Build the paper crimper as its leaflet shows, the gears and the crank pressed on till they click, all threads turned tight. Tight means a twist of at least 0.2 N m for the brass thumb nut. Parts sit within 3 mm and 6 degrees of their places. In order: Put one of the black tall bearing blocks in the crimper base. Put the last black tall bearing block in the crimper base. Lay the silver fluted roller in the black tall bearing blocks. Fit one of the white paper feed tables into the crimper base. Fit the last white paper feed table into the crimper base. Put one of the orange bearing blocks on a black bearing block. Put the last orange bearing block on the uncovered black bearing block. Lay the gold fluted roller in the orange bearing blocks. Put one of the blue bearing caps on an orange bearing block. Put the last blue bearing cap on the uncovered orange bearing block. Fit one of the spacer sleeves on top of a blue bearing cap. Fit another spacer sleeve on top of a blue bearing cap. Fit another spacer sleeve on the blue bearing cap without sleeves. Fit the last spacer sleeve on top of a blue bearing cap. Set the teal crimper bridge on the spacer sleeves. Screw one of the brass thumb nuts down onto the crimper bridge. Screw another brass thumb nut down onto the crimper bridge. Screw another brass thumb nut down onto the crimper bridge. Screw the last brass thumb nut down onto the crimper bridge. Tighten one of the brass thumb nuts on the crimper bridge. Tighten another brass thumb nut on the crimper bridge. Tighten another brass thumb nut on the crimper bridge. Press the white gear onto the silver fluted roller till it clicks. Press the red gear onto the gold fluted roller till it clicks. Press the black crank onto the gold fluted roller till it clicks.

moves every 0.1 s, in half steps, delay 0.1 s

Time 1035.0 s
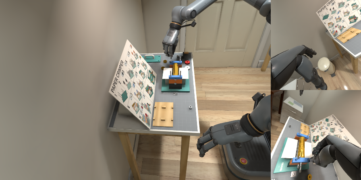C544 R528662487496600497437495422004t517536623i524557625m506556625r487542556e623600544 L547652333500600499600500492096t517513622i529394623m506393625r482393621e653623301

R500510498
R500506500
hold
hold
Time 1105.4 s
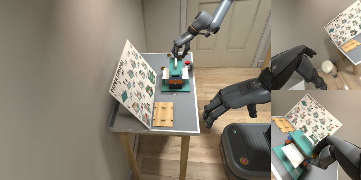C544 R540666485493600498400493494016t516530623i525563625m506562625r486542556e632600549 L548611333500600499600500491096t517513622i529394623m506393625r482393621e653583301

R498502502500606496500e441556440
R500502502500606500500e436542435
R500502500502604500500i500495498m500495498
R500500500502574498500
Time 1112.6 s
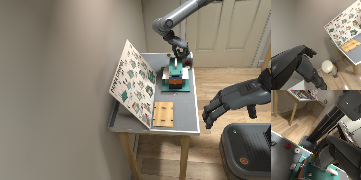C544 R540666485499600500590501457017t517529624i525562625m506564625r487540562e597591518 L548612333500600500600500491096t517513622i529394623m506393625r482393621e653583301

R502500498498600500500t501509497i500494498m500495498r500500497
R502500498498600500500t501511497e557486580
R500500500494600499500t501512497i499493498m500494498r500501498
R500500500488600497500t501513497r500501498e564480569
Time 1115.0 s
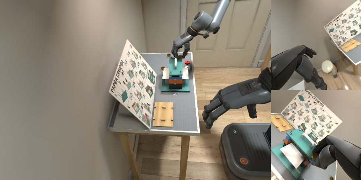C544 R540666484498600500400498502017t517529624i525562625m506563624r486543556e627595548 L548611333500600499600500491096t517513622i529394623m506393625r482393621e653582301

R498500502502600498500i500494498
R500500502502600500500e443544440
R500498502502598500500
R502498502502566500500
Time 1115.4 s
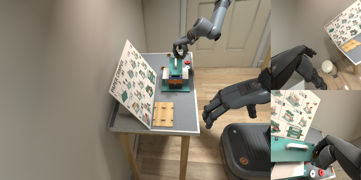C544 R540666484499600499435500576017t517529623i525561624m506563624r486543556e613607533 L548612333500600499600500491096t517513622i529394623m506393625r482393621e653583301

R502498502502526500500
hold
Rt501508498i500496499m500495498
Ri500497499m500496499
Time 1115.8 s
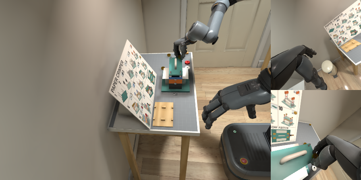C544 R540666484499600500452500588017t517529623i525561624m506563624r486543556e612609531 L548612333500600499600500491096t517513622i529394623m506393625r482393621e653583301

Rt500503499i500498499m500498499
Rt499500500i500500499m500501500
Rt500499500i500501500m500501500
Rt500499500i500502500m500502500
Rt500498500i500502500m500502500
Rt500496500i500504500m500504500
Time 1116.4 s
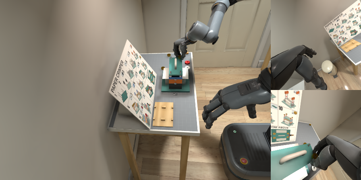C544 R540666485499600500451499587021t517527623i525564624m506565624r486543556e612608531 L548612333500600499600500491096t517513622i529394623m506393625r482393621e653583301

Ri500504500
Rt500498500i500504500r500500501
Ri500503500r500499505
R500500500500498500500m500501500r500499506
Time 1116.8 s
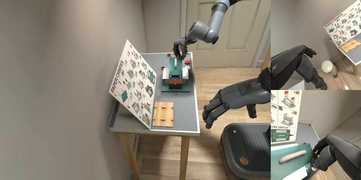C544 R540666485500600500451499587028t517523623i525568624m506569624r486543557e612608531 L548611333500600499600500491096t517513622i529394623m506393625r482393621e653583301

R500498500500468500500r500499505
R500496500500428500500i500501500r500499505e534460551
R502496500500406500500r500499504
R504498500500400500500r500499504
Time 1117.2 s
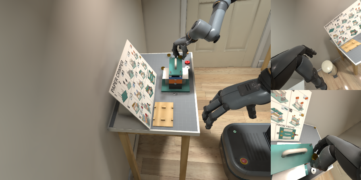C544 R540666484500600501431499572029t517523623i526569624m506569624r487541563e615605536 L548612332500600500600500491096t517513622i529394623m506393625r482393621e653583301

R504500500500398502500
R504498500501398506500e555450546
R504494502498400514500
R504490504495402523500
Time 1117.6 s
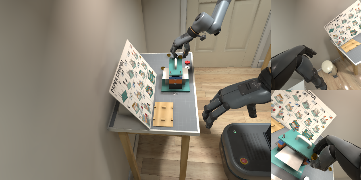C544 R540665484498600501400498506030t517523623i526570624m506569624r487540566e626595547 L548611333500600499600500491096t517513622i529394623m506393625r482393621e653582301

R507494505494424519500
R502496504495450509500
R498500500498466500500
R498500498500470500500
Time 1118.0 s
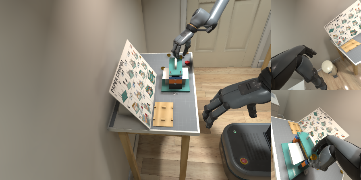C544 R541664485488599493415486449030t517523623i526570624m506569624r487540566e632585551 L548611333500600499600500491096t517513622i529394623m506393625r482393621e653582301

R500500500500472500500
R502500502500472498500e466436480
R500500504500472500500
R497498508500476500500e463438472
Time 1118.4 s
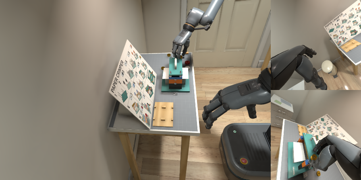C544 R541664485490599491428486432030t517523623i526570624m506569624r487540566e626573547 L548612333500600499600500491096t517513622i529394623m506393625r482393621e653583301

R498498502502480500500e476470483
R502500496500482498500
R504502498500482498500
R504500502500482500500
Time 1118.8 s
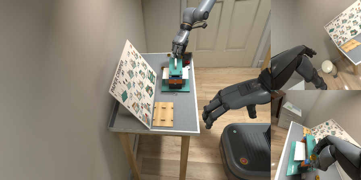C544 R540664485491599489438486423030t517523623i526570624m506569624r487540566e623572546 L548612332500600499600500491096t517513622i529394623m506393625r482393621e653582301

R500498502500480500500
R500500500500480500500
R500500498500482500500
R500500500500482500500
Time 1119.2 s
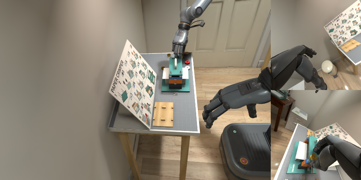C544 R541664485492599488449486415030t517523623i526570624m506569624r487540566e624576547 L548611333500600499600500491096t517513622i529394623m506393625r482393621e653582301

R500500502500482500500
R500500500502478500500e485510492
R498502500508450497500
R496504498516418496500
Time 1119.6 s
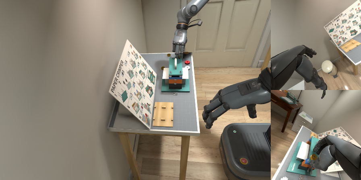C544 R541664485495599488466487407030t517523623i526570624m506569624r487540566e620581544 L548611333500600499600500491096t517513622i529394623m506393625r482393621e653582301

R498506496518402498500e425530438
R498506496518400500500
R500502498512400503500
R500502502506400501500e441516422
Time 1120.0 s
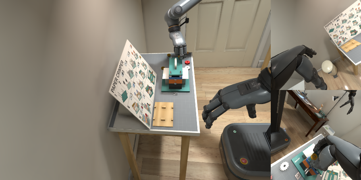C544 R540665485500600497526498404030t517523623i526570624m506569624r487540566e608586534 L548612333500600499600500491096t517513622i529394623m506393625r482393621e653582301

R500500502504400502500
R498500502504400500500
R498502500504400500500e461506426
R498506500502406500500
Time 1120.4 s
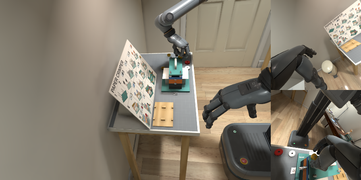C544 R541665485500600499589500455030t517523623i526570624m506569624r487540566e595590515 L548611333500600499600500491096t517513622i529394623m506393625r482393621e653582301

R498502502502440500500
hold
hold
hold
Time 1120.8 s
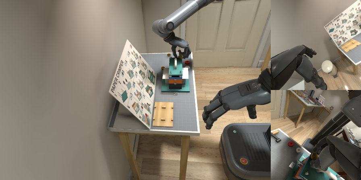C544 R540666485500600499599500489030t517523623i526570624m506569624r487540566e593590510 L548612332500600499600500491096t517513622i529394623m506393625r482393621e653582301

Rt500503500i500498500m500498500
R500500498t500505500i500496500m500496500
hold
Rt500504500i500496500m500496500
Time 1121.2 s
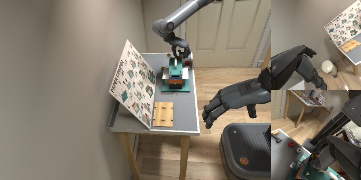C544 R540666485500600500599500489024t517526623i525568624m506567624r487540566e593590510 L548612333500600499600500491096t517513622i529394623m506393625r482393621e653582301

Rt500499500i500496500m500496500
Ri500496500m500496500
Ri500496500m500496500
Ri500498500m500501500
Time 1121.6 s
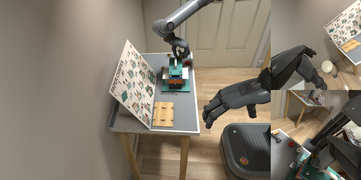C544 R540666485500600500599500489021t517526624i525564624m506564624r487540566e593590510 L548611333500600499600500491096t517513622i529394623m506393625r482393621e653582301

Rt501506499m500499499
Rt501511498i500497499m500497499r500500497
R498500500500506500500t501510498m500496499
R500500500500540500500t500507499r500500497e508494517
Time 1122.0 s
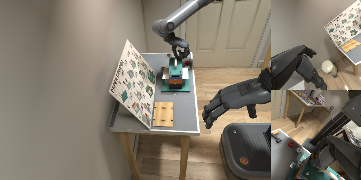C544 R540666485500600500599500487018t517528623i525563625m506563625r487540564e593590510 L548612333500600499600500491096t517513622i529394623m506393625r482393621e653582301

R502502502500578502500t500507498i500496498m500496498r500500497
R502502502500596500500r500500497
R500500502498600500500t502508498i500495498m500496498e538492572
R500500500498600500500t502510498m500495498r500500497
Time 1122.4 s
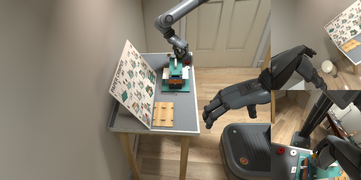C544 R540666485500600501578500437017t516529623i525563624m506563624r487540561e597590518 L548611333500600499600500491096t517513622i529394623m506393625r482393621e653582301

R502500500498600500500t502510498i500494499m500494498
R500500502492600499500r500501497e565480577
R500500502486600498500
R502502502484600500500t502510497r500501498
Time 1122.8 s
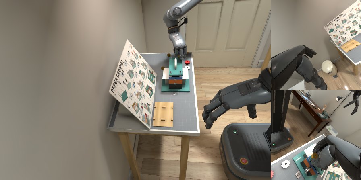C544 R540666485500600497514497401017t516529623i525563624m506563624r487541558e608587534 L548611333500600499600500491096t517513622i529394623m506393625r482393621e653582301

R502502502484594504500r500501499e567464555
R502500502490566503500
R502500500496538502500
R500500500500522500500
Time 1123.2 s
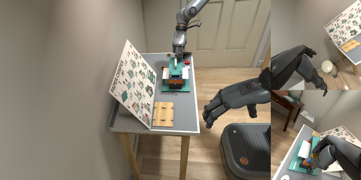C544 R540666485495599490458489410017t516530623i525563625m506563624r487542557e621580545 L548611333500600499600500491096t517513622i529394623m506393625r482393621e653582301

R500500500500518500500
R500500500500520502500
R500500500500520502500
R500502500500520500500t502507499m500495498r500501499
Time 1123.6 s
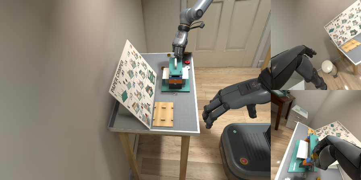C544 R540666485493599491443489419017t516529623i525563625m506563624r487542557e622575546 L548611333500600499600500491096t517513622i529394623m506393625r482393621e653582301

R500502500500520500500t502505499i500495498m500496498
R496502504500520500500
R500500502500520500500t502506499
R502500498498522500500t501507499
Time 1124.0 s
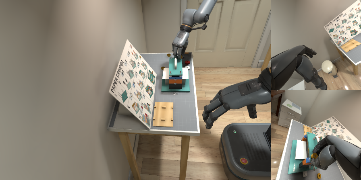C544 R540666485493599493433489427017t517529623i525563624m506562624r486543556e621570545 L548612332500600499600500491096t517513622i529394623m506393625r482393621e653582301

R502502498498526500500t501508498
R502500500498528500500t502510498i500495499m500495499
R502500500498530502500t502511497m500495498
R500500500500530502500
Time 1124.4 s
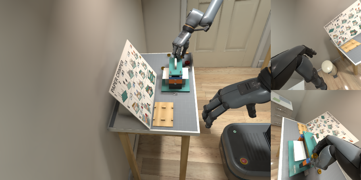C544 R540666485491599493420489440017t517529623i525563624m506563624r486543556e627578549 L548611333500600499600500491096t517513622i529394623m506393625r482393621e653582301

R500500500500530500500i499494498m500494497
R500500500500532500500t502509498
R498500498501554492500e493530495
R496500498504582483500
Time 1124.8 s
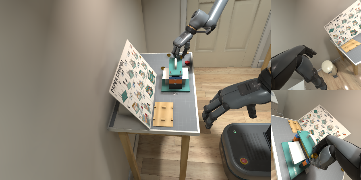C544 R540666485491599496408490462017t517529623i525563624m506562624r486543556e631587551 L548612333500600499600500491096t517513622i529394623m506393625r482393621e653582301

R496500498502598484500
R496500500501602490500e452542465
R498500500501602494500
R498500500500600498500
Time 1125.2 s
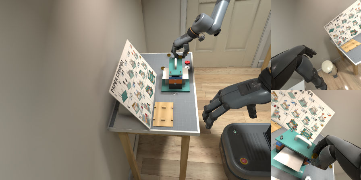C544 R540666485499600500405500531017t517528623i525562624m506562623r486543556e624594545 L548611333500600499600500491096t517513622i529394623m506393625r482393621e653582301

R500500502500600500500e441534442
R500500502502596498500
R500500500502564498500e461516456
R500500500502526498500t502512497m500496499
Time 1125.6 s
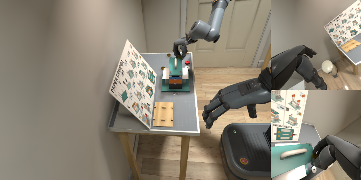C544 R540666485499600500450500586017t516528623i525562624m506562623r486543556e611603532 L548612332500600499600500491096t517513622i529394623m506393625r482393621e653582301

hold
hold
Rt502509498i500496499m500497499
Rt500504499i500499499m500499499
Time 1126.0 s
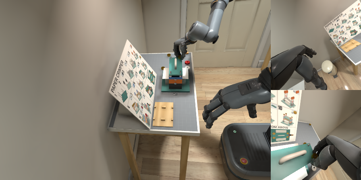C544 R540666485500600500452500588017t517528623i525562624m506562624r486543556e610603532 L548611333500600499600500491096t517513622i529394623m506393625r482393621e653583301

Rt500499500i500501500m500501500
Rt500499500i500501500m500501500
Rt500498500i500502500m500502500
Rt500498500i500502500m500503500
Rt500496500i500504500m500504500
Rt500497500
Rt500499500i500503501m500504501r500498504
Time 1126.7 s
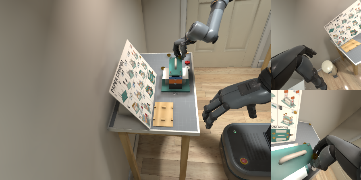C544 R540666485500600500452500588025t516524623i525566624m506566624r486543556e610603532 L548612333500600499600500491096t517513622i529394623m506393625r482393621e653583301

Ri500503501r500499505
R502500500500496500500t501500500r500499505
R500498500500462500500m500501500r500499506
R500494500500424500500i500501500m500501500r500499505
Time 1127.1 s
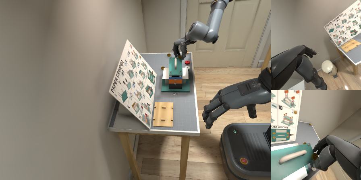C544 R540666485500600500451500587029t516524623i526569625m506569625r487542560e610603532 L548611333500600499600500491096t517513622i529394623m506393625r482393621e653583301

R502494500500404500500r500499505e551456559
R504498500500400502500
R504498500500400504500
R504498502499400508500
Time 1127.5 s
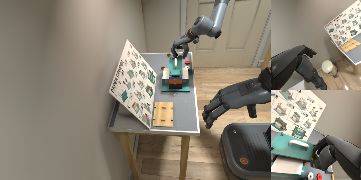C544 R540665485500600501409499540030t517523623i526570625m506570625r487540566e619595542 L548611333500600499600500491096t517513622i529394623m506393625r482393621e653582301

R504494502498400516500e557456538
R506492503495402523500
R504494504494426517500
R500496504497454506500
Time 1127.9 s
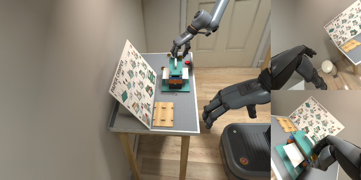C544 R540665484490599497406490469030t517523623i526570625m506570625r487540567e631587550 L548612333500600499600500491096t517513622i529394623m506393625r482393621e653583301

R498500500498468502500
R500500500500472500500
R500500500500472498500
R500498500500472498500
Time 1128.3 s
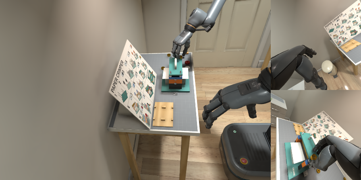C544 R540664485488599492419486443030t517523623i526570625m506570625r487540567e630580550 L548612333500600499600500491096t517513622i529394623m506393625r482393621e653582301

R502500498500472500500
R501504492498476500500
R498500502500482500500e433404425
R495496513504484502500e455432441
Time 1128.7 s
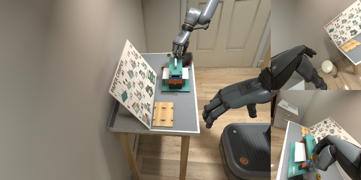C544 R541665483490599488432485428030t517523623i526570625m506570624r487540567e620564542 L548611333500600499600500491096t517513622i529394623m506393625r482393621e653582301

R499496510502482500500e474472467
R502500504500482498500e484494484
R502502504500482498500e489500489
R500502502500482500500e491506493
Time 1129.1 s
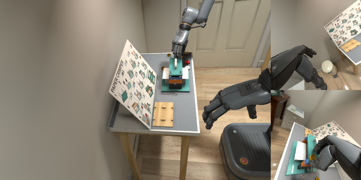C544 R540664485491599488442485420030t517523623i526570625m506570624r487540567e613555533 L548611332500600499600500491096t517513622i529394623m506393625r482393621e653582301

R500502498500482500500e491508495
R502502498500482498500e491508495
R502500500500482500500
R500500502500482500500e491506493
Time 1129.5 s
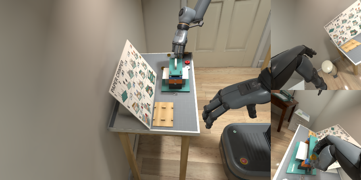C544 R540664485493599488454486412030t517523623i526570625m506570624r487540567e611557532 L548611333500600499600500491096t517513622i529394623m506393625r482393621e653582301

R496500500504458500500e475514479
R498504498512426497500e457528461
R498506496518406498500e449550455
R500508496520400500500e455558457
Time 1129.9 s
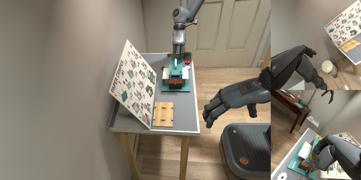C544 R540664485497599490485490402030t517523623i526570625m506570624r487540567e605560527 L548611333500600499600500491096t517513622i529394623m506393625r482393621e653582301

R500506498514400502500e461568460
R500502500506400501500e465580460
R500500502502400500500e466574451
R498500502502402500500e469558439 Le502498500
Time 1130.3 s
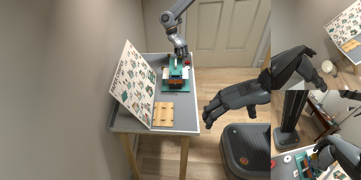C544 R540665485499600500556500417030t517523623i526570625m506570624r487540567e597574519 L548612333500600499600500491096t517513622i529394623m506393625r482393621e653582301

R498502498500400500500
R500504496500400500500
R500504496500428500500
hold
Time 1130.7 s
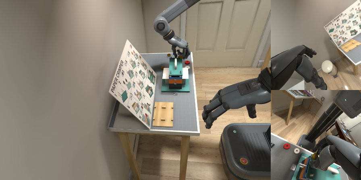C544 R540666485499600500597501476030t517523623i526570625m506570624r487540567e591583506 L548612333500600499600500491096t517513622i529394623m506393625r482393621e653582301

R500500500500494500500
hold
Rt500501500i500499500m500499500
Rt500505500i500495500m500495500
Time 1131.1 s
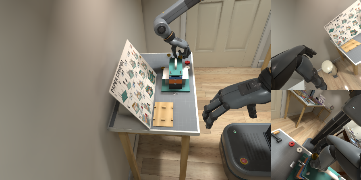C544 R540666485499600500599501489030t517523623i526570625m506570624r487540567e590583503 L548611333500600499600500491096t517513622i529394623m506393625r482393621e653582301

hold
Ri499495500m500495500
Rt500504500i499494500m500495500
Rt500499500m500495500
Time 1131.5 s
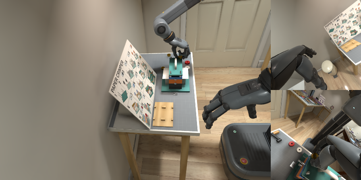C544 R540666485499600500599501489021t517527623i525565625m506565624r487540567e590583503 L548612332500600499600500491096t517513622i529394623m506393625r482393621e653582301

Rt500499500i500498500m500499500
Rt500505499i500498499m500498499r500500499
Rt501512497i500496498m500497498r500500497
Rt501514496i500494497m500495497
Rr500500497
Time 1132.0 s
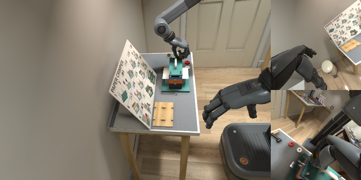C544 R540666485499600500599501489018t517528623i525563625m506563625r487540566e590583503 L548611333500600499600500491096t517513622i529394623m506393625r482393621e653582301

R502498500500528500500t501512497i499493498m500493498r500500497
R502498500500570500500r500500497
R502498500498594500500r500500497
R502498500498600500500r500500497
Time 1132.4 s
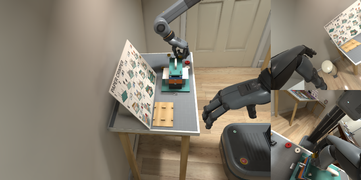C544 R540666485500600501594501466016t517529623i525563624m506563624r487540562e592583507 L548612332500600499600500491096t517513622i529394623m506393625r482393621e653582301

R502498500500600500500e539470580
R502498500500600500500r500501497
R502498500494600499500
R502498500488598499500
